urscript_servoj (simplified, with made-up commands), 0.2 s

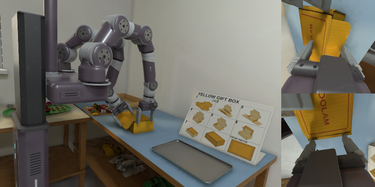R joints -8 36 45 82 22 16 -97, 425 -110 81, 2 11 -99, 99 -10 1, 90. L joints -44 48 37 108 28 -48 -79, 369 2 66, 59 -7 -80, -80 10 -60, 93. Torso joints 770. Base. Camera -280 -881 435, 64 75 -18, 77 -63 9
right: servoj([-0.1474, 0.6291, 0.7897, 1.4263, 0.3926, 0.2863, -1.7000])
right: rq_move(10)
left: servoj([-0.7596, 0.8428, 0.6514, 1.8906, 0.4932, -0.8428, -1.3804])
left: rq_move(2)
set_torso([0.770])
set_base([0.000, 0.000, 0.0000])

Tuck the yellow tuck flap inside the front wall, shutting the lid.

right: servoj([-0.1524, 0.6428, 0.7879, 1.4273, 0.3767, 0.2734, -1.6804])
left: servoj([-0.7401, 0.8493, 0.6405, 1.8728, 0.4968, -0.8465, -1.4087])
left: rq_move(0)
set_torso([0.768])
set_base([0.000, 0.000, 0.0001])
